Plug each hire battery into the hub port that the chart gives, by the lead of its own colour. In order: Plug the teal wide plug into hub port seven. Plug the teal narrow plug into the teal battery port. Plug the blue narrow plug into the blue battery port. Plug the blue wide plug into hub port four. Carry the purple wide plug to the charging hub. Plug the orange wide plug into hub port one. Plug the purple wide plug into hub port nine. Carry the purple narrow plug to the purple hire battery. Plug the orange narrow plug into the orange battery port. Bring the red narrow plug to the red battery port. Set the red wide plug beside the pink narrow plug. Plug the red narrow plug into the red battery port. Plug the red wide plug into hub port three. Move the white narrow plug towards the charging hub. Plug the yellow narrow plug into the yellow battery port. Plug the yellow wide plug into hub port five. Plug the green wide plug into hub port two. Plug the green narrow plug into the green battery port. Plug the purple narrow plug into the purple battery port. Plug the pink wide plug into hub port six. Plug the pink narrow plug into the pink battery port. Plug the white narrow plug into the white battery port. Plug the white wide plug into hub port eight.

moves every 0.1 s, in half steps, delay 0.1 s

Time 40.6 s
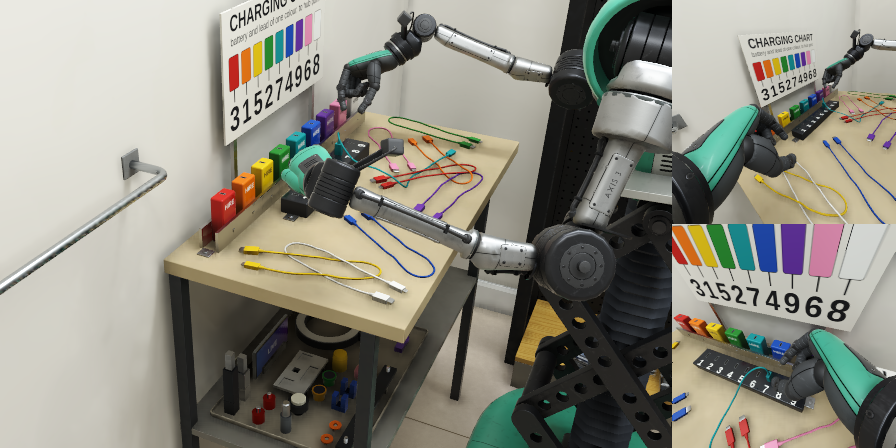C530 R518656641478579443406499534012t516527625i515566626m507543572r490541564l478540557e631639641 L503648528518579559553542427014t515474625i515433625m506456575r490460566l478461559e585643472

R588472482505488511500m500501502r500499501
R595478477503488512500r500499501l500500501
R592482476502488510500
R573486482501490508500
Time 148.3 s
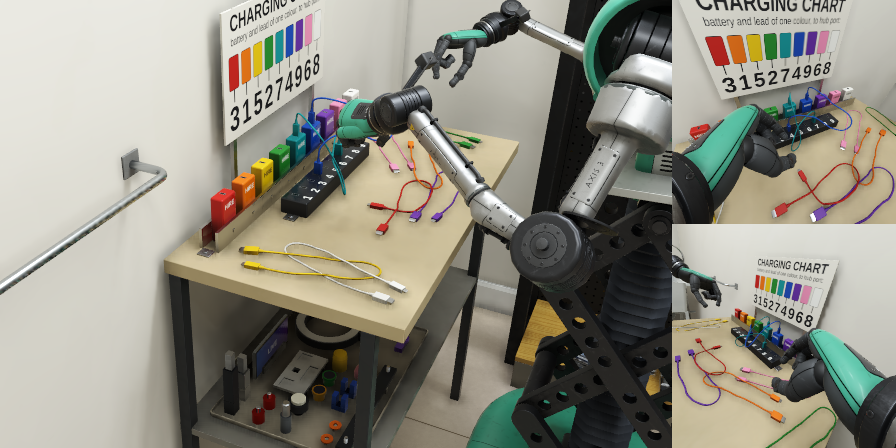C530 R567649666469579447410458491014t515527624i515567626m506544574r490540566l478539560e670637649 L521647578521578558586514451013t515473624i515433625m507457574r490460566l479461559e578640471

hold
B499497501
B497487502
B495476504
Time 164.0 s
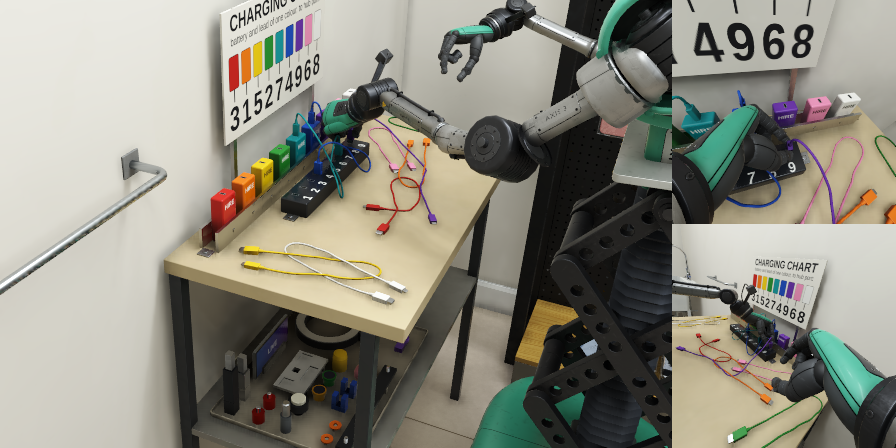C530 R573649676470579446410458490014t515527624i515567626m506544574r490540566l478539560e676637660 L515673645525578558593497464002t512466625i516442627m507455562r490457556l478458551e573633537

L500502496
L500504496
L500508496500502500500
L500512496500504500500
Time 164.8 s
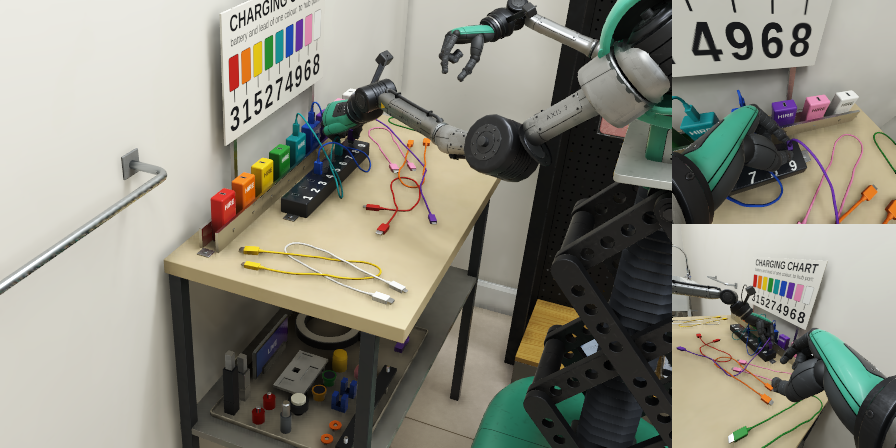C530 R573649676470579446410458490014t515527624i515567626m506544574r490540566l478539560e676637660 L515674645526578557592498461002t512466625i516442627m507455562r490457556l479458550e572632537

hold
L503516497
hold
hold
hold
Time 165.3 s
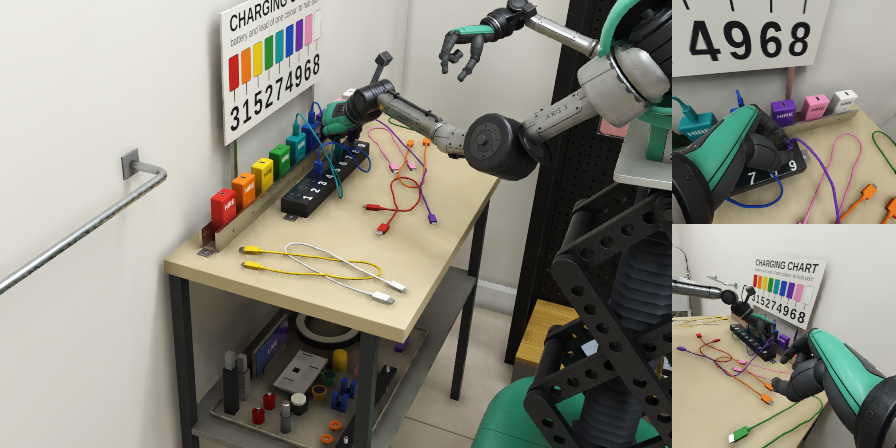C530 R573649676470579446410458490014t515527624i515567626m506544574r490540566l478539560e676637660 L515674645527578557592498460002t513466625i516442627m507455562r490457556l479458550e572632537

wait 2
L504518498499502498500
L503518503
L504520498501502497500
L506520493
L505520496
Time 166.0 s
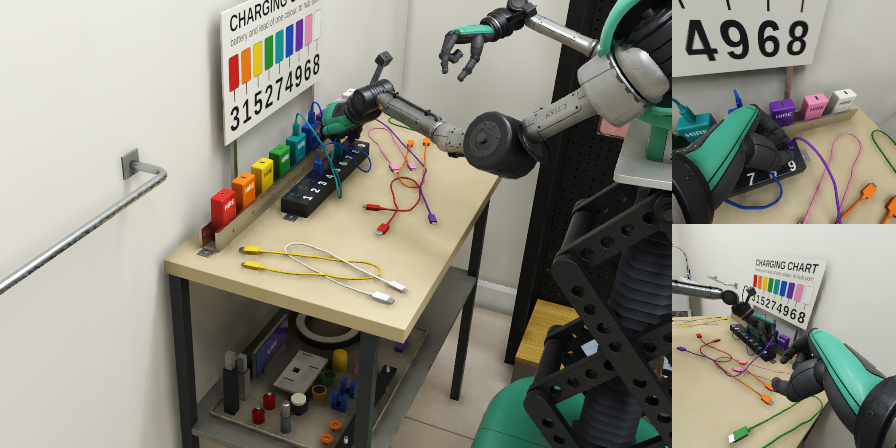C530 R573649676470579446410458490014t515527624i515567626m506544574r490540566l478539560e676637660 L515674645528578557591498459002t514466625i516442627m507455562r490457556l478458550e572632538

L504520500
hold
L503520497
hold
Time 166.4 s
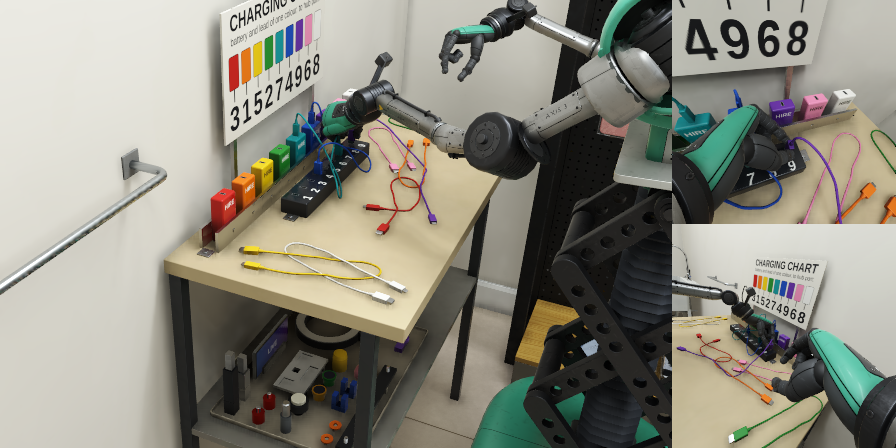C530 R573648676470579446410458490014t515527624i515567626m506544574r490540566l478539560e676637660 L515674645528577557591498459002t514466625i516442627m507455562r490457556l478458550e572632538

hold
hold
hold
hold
L504524494t505463483i507537481
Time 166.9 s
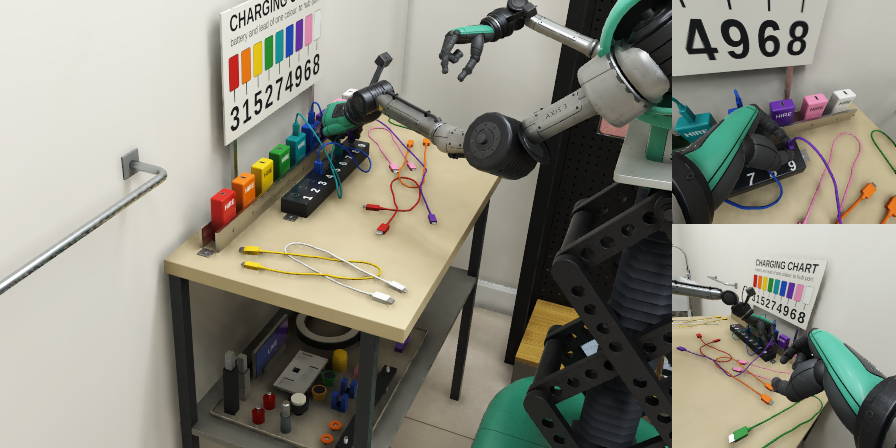C530 R573649676470579446410458490014t515527624i515567626m506544574r490540566l478539560e676637660 L515674645528577557591498459002t514466625i516442627m507455562r490457556l479458550e572632538

L501526493t505462482i507538479
L502528495
L504530498
L505530496
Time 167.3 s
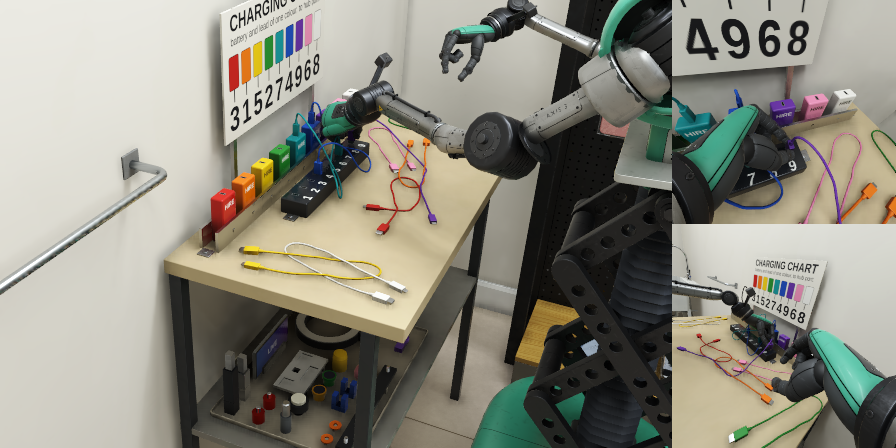C530 R573648676469579446410458490014t515527624i515567626m506544574r490540566l478539560e676637660 L515674645527577557591498459002t514466625i516442627m507455562r490457556l479458550e572632538

L505532491
L506532493
L505532498
hold
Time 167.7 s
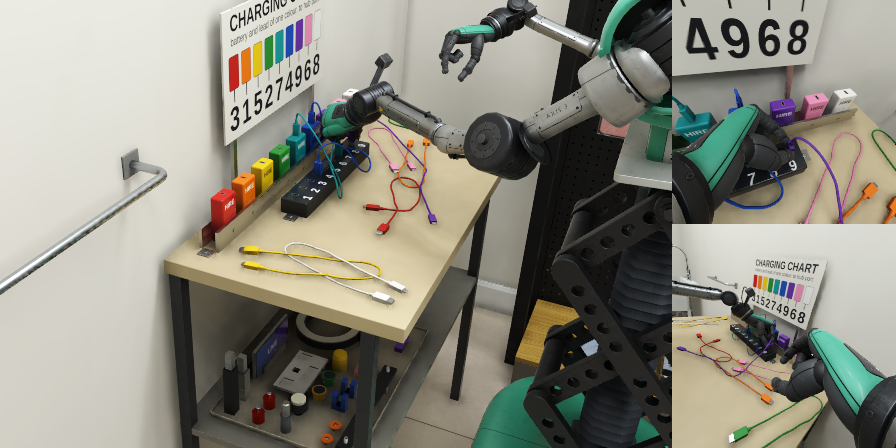C530 R573648676470579446410458490014t515527624i515567626m506544574r490540566l478539560e676637660 L515675645527578557591499458002t515467625i516443627m507455562r490457556l479458550e572632538

L505532496
hold
hold
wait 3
L503532492t505457477i508541475
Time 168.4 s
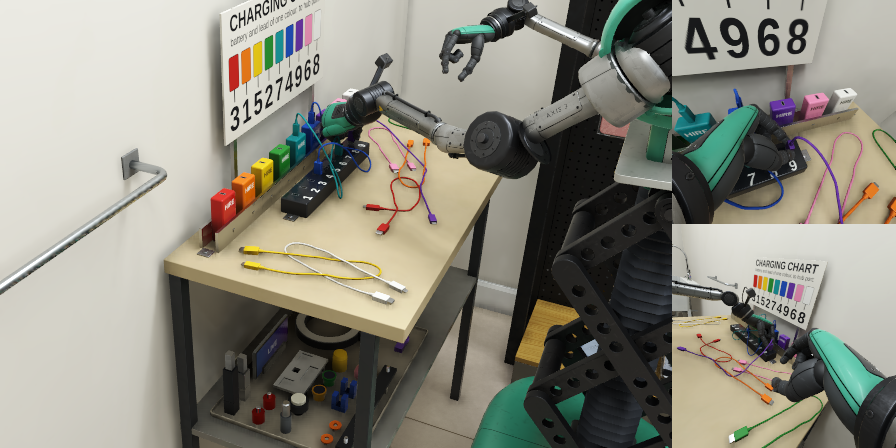C530 R573648675469579447410458490014t515527624i515567626m506544574r490540566l478539560e676637660 L515675645527578557591499458003t515467626i516443627m507455562r490457556l479458550e572632538

L502532490t506456476i509542474
L502532495
L504532498
L505532496
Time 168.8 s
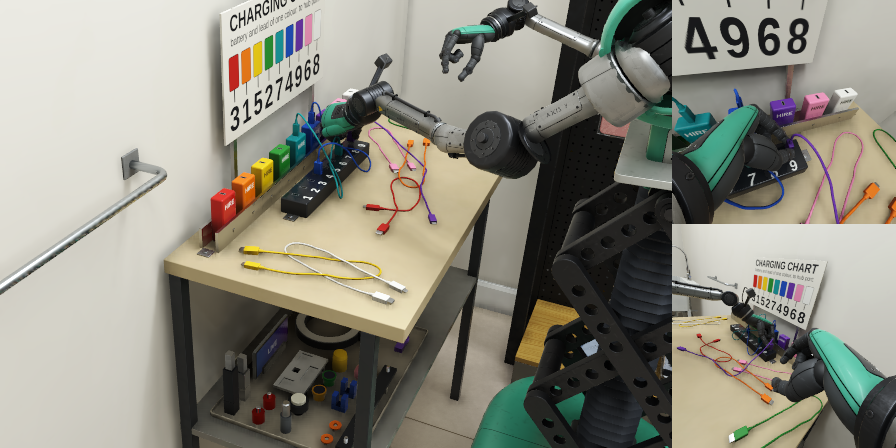C530 R573648676469579446410458490014t515527624i515567626m506544574r490540566l478539560e676637660 L514675645527578556591498458002t516465625i516441627m507455562r490457556l479458550e572632538

L507532490
L506532493
L505532498
L502532495
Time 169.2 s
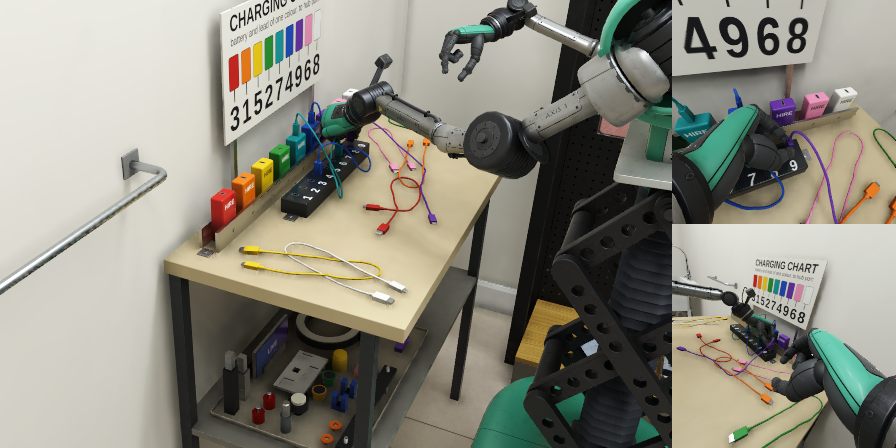C530 R573648676470579446410458490014t515527624i515567626m506544574r490540566l478539560e676637660 L514675645527578556591499458001t517463624i515439627m507455562r490457556l479458550e572632538

L500532491
L503532492
L504530494
hold
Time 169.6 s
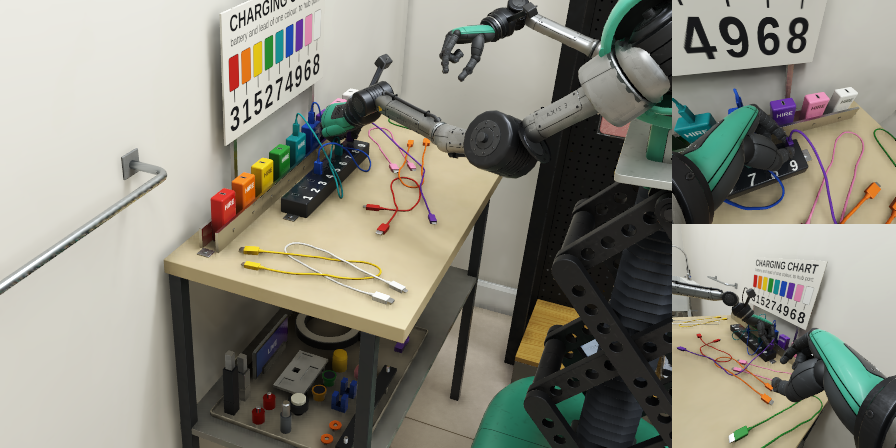C530 R573648676469579446410458490014t515527624i515567626m506544574r490540566l478539560e676637660 L514675645527578556591499458000t517462624i515439627m507455562r490457556l479458550e572632538

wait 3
L506530493
hold
hold
L507530490t503462479i510546474
L508532488t503463480i509545475
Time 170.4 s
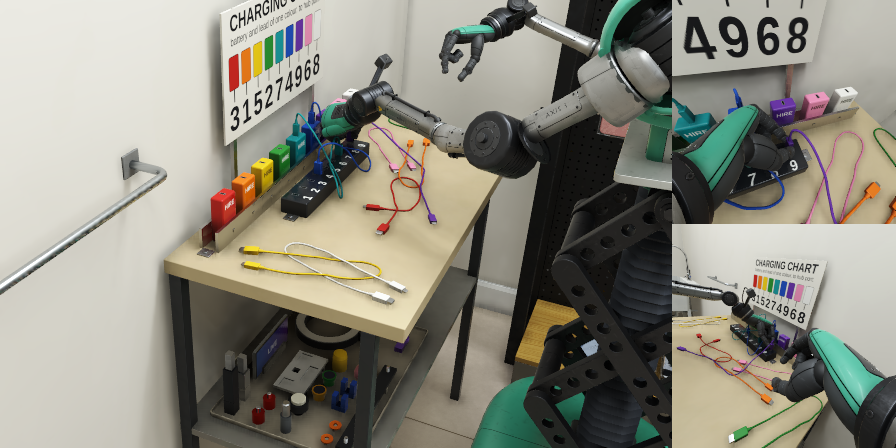C530 R573648676470579446410458490014t515527624i515567626m506544574r490540566l478539560e676637660 L514675645527578556591498458000t517462624i515438627m507455562r490457556l479458550e572632538

L508532494t503464481i509544476
L508532499
L510532493t502465482i508543477
L510532489
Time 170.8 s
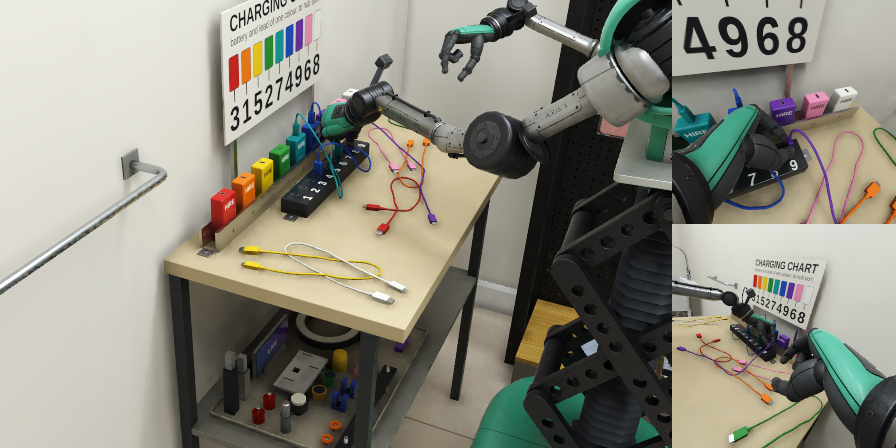C530 R573648676470579446410458490014t515527624i515567626m506544574r490540566l478539560e675637660 L514675645527579556591499458000t517462624i515438627m507455562r490457556l479458550e572632538

L509532492
L509532496t502466483i508542478
L508532494
L505532491
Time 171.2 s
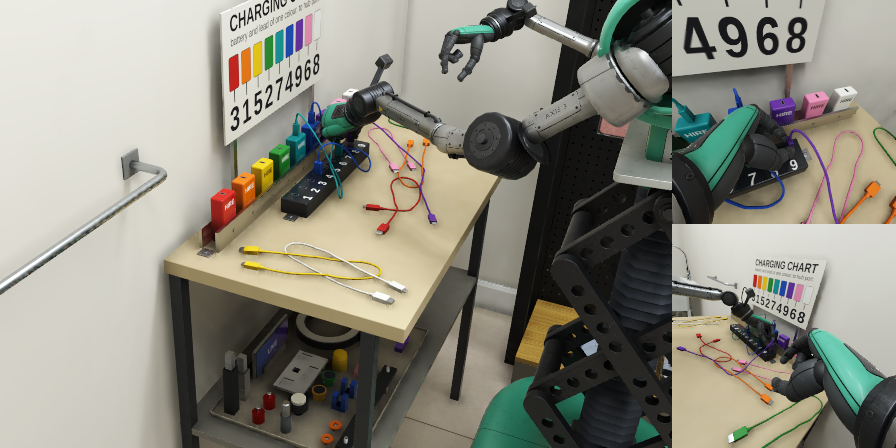C530 R573649676470579446410458490014t515527624i515567626m506544574r490540566l478539560e676637660 L515675645527579556591499458000t517462624i516438627m507455562r490457556l479458550e572632538

hold
L508532492
L510532493
hold
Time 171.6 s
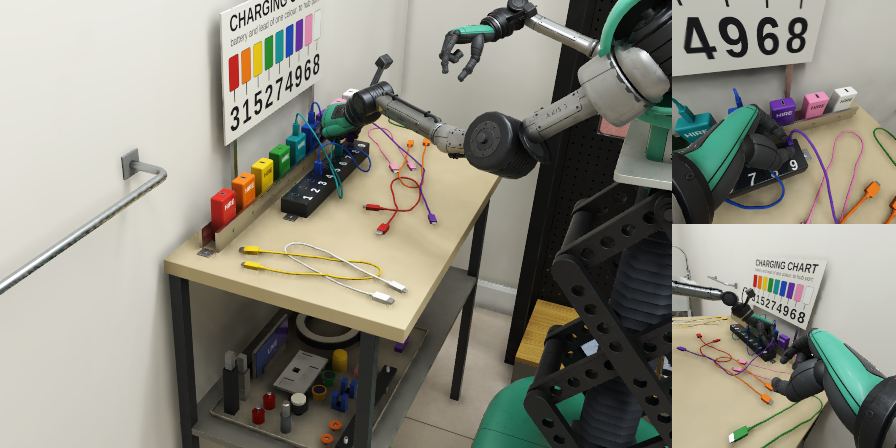C530 R573649676470579446410458490014t515527624i515567626m506544574r490540566l478539560e676637660 L514675645527578556591499458000t517462624i515438627m507455562r490457556l479458550e572632538

hold
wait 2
L507516495e499504492
L505502496
L503496497
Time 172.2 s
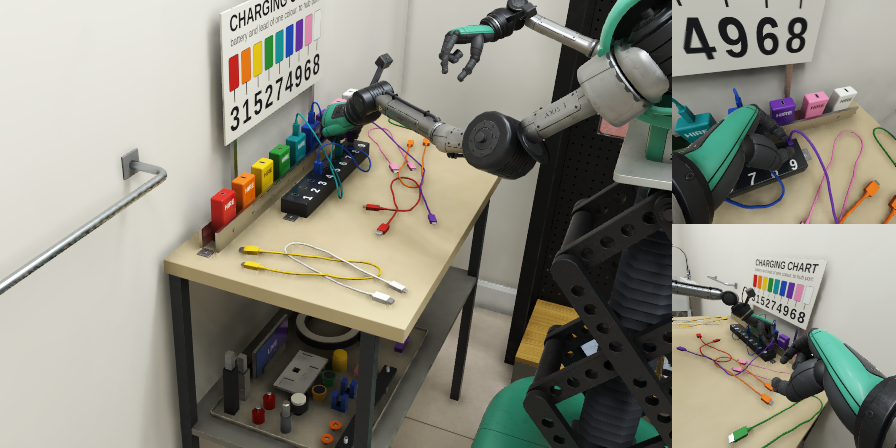C530 R573649676470579446410458490014t515527624i515567626m506544574r490540566l478539560e676637660 L515675645527579555591498458000t517462624i515438627m507455562r490457556l479458550e572632538

L503494497
hold
hold
L503496497502500499500
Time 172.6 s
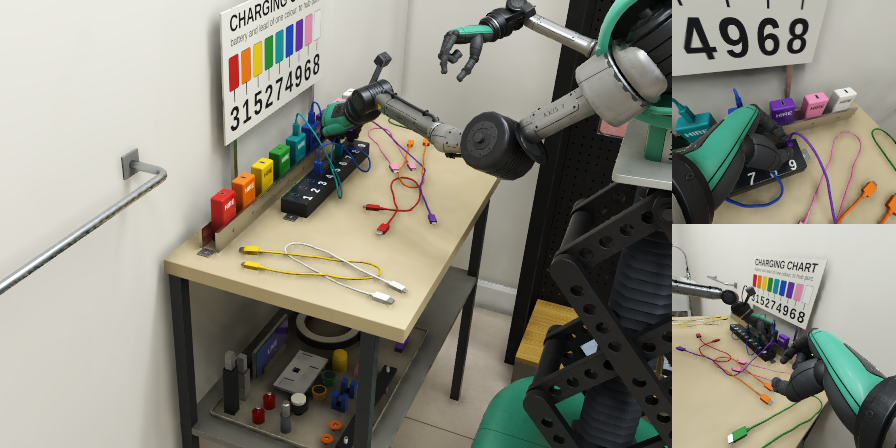C530 R573649676470579446410458490014t515527624i515567626m506544574r490540566l478539560e676637660 L515674645528578556591497458001t515463624i515439627m507455562r490457556l479458551e571632537

hold
hold
Lt504469486i507538482m500500501r500500501l500500501
Lt502485494i504522491m500500502r500501502l500501502
Lt501503499i501502497m500501507r500501505l500501504
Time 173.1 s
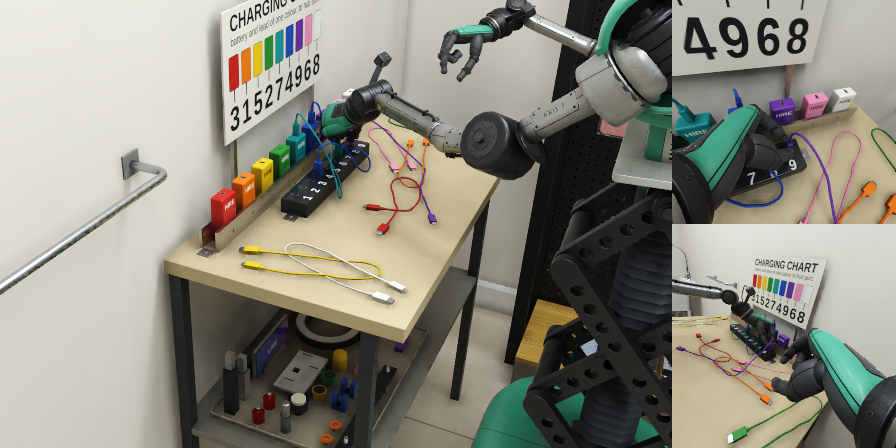C530 R573649676470579446410458490014t515527624i515567626m506544574r490540566l478539560e676637660 L515674645529578556591497458001t515463625i515439627m507455563r490457557l479458551e571632537

L502496495t501510500i500494498m499501510r500502505l500502505
Lt501509500i499493499
Lt501508500i499493500m500500505r500500502l499501504
Lt500502500i499498500m500500502r500500502l499501504
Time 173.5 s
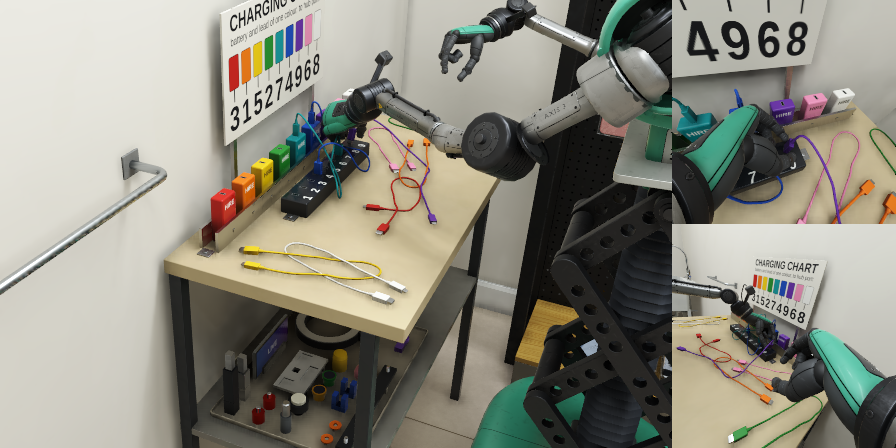C530 R573649676470579446410458490014t515527624i515567626m506544574r490540566l478539560e676637660 L515673645529578556591497458013t515473625i515434625m506456573r490459562l479460556e571632537

Ll499501505
Li500501500r500500502l500501505
Lr500500502l500500504
L499500498r500501501
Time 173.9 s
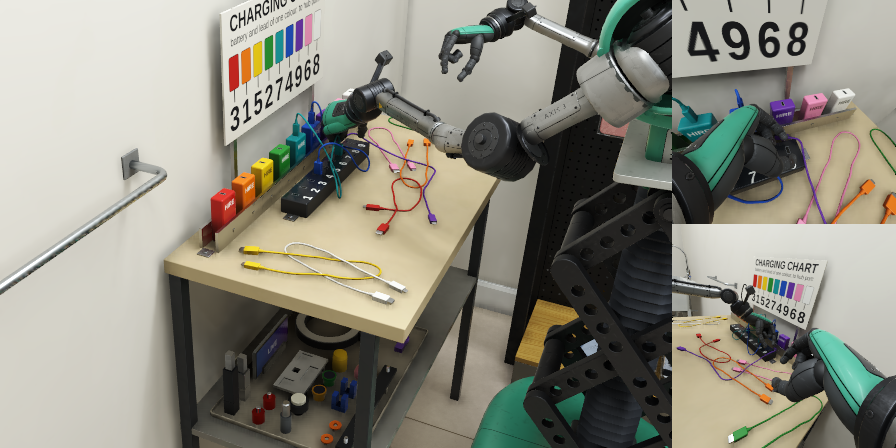C530 R573649676470579446410458490014t515527624i515567626m506544574r490540566l478539560e676637660 L515673645529578556591497458014t515474624i515433625m506456574r490459565l479461561e571632537

L498496496r500501501
L496486491
L495474485
L493460479
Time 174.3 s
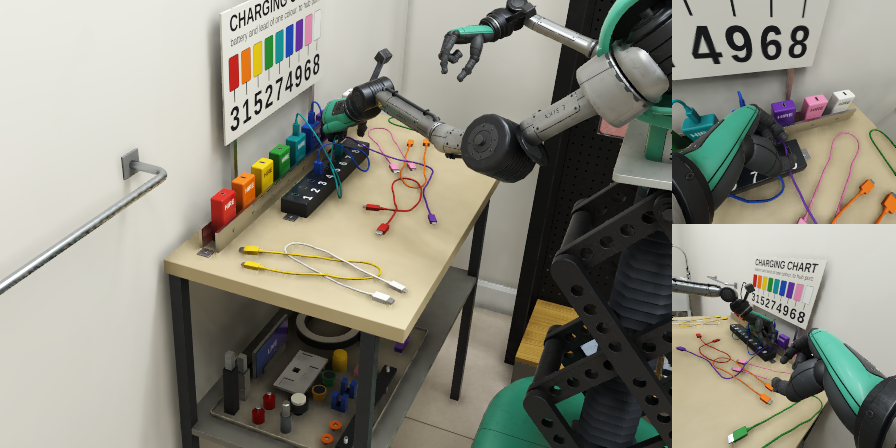C530 R573649676470579446410458490014t515527624i515567626m506544574r490540566l478539560e676637660 L515672644529578556591497458014t515474625i515433625m506456574r490460566l479461563e571632536

L493448475
L494438472l500500499
L495430467l500500498
L504432463501502502500e480494454
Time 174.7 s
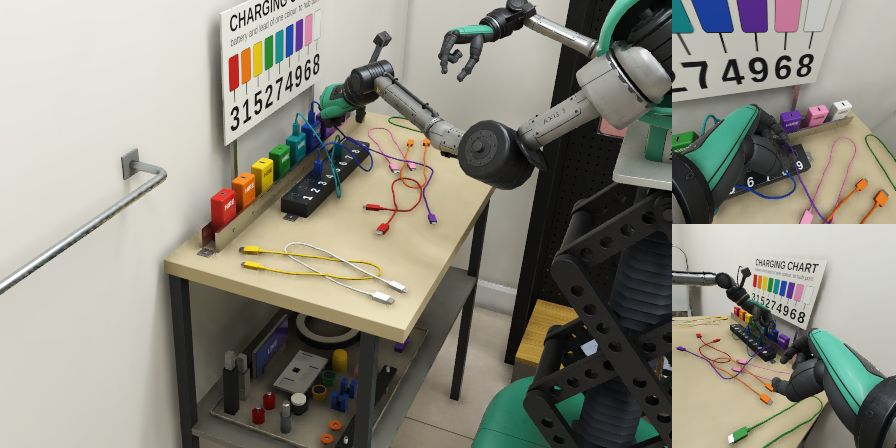C530 R573649676470579446410458490014t515527624i515567626m506544574r490540566l478539560e676637660 L513660638528578556591497458014t515474625i515433625m506456574r490460566l478461562e569632530

L524444459502504504500l500500498e487502445
L547460453502508505500
L569476448504512509500
L581486445506514513500
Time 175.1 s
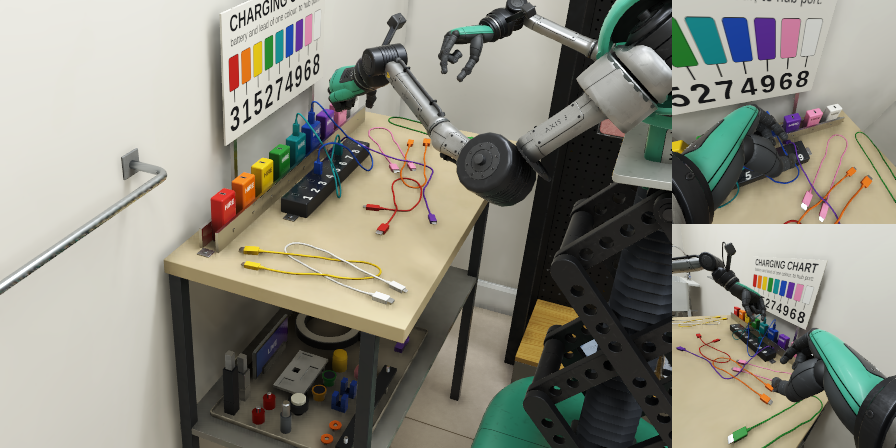C530 R573649676470579446410458490014t515527624i515567626m506544574r490540566l478539560e676637660 L520649629527578556589501455014t515474625i515433625m506456574r490460566l478461560e567633519

L585490445506514513500
L573492453504512509500
L555494467503510507500
L533496481
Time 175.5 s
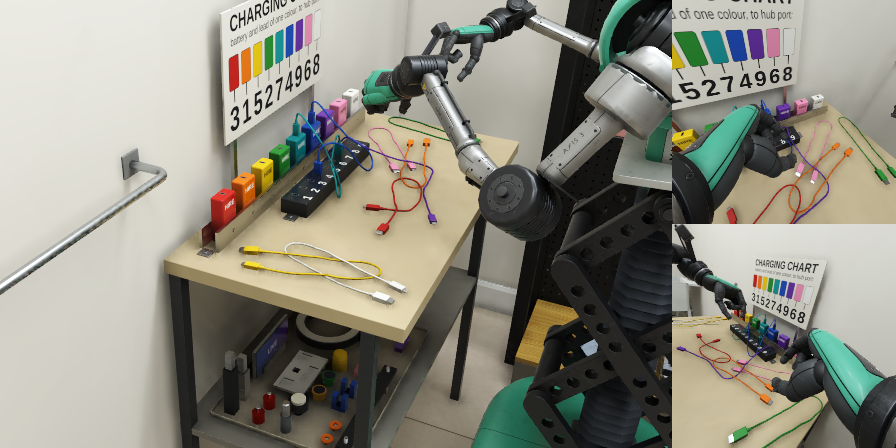C530 R573649676470579446410458490014t515527624i515567626m506544574r490540566l478539560e676637660 L536647618525578557585510448014t515474625i515433625m506456574r490460566l478461560e574639504

hold
L502500499500502500500
hold
hold
